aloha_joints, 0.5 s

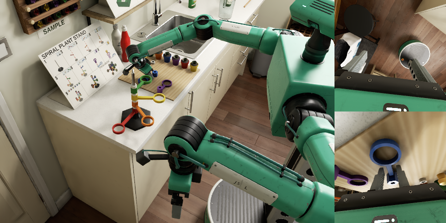R joints 88 21 -113 49 -88 96 -26, 721 -325 25, -28 -38 -88, 79 -61 0, 30. L joints 6 108 10 104 111 -100 16, 436 547 335, 0 0 -100, 0 -100 0, 110. Torso joints 694. Base. Camera 415 933 979, 11 -72 -69, -98 -18 3
[0.096, 1.882, 0.177, 1.809, 1.943, -1.751, 0.287, 1.00, 1.544, 0.374, -1.979, 0.848, -1.530, 1.676, -0.456, 0.27, 0.694, 0.000, 0.000, 0.000]

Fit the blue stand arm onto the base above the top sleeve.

[0.098, 1.882, 0.177, 1.812, 1.944, -1.752, 0.289, 1.00, 1.622, 0.564, -1.882, 1.056, -1.453, 1.612, -0.221, 0.42, 0.694, 0.000, 0.000, -0.001]
